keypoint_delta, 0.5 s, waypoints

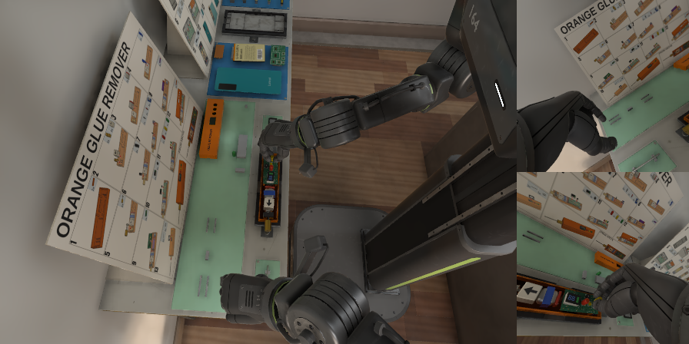R 46 626 351, 0 100 0, -88 0 47, 2, tips 13 33 104, 20 46 106, 6 48 105, -8 34 53, -18 33 48. L -9 559 78, 1 98 21, 100 1 -6, 17, tips 13 -18 105, 13 -60 106, 6 -36 63, -8 -33 56, -18 -33 50. Base. Camera 687, 2 89 45, 100 -2 0

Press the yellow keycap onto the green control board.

R500517500496500501504500497t500503499i500499500m500498499r500500500l500500500 L500500500505500500496500500t500500500i500500500m500500500r500500500l500500500 B500500500
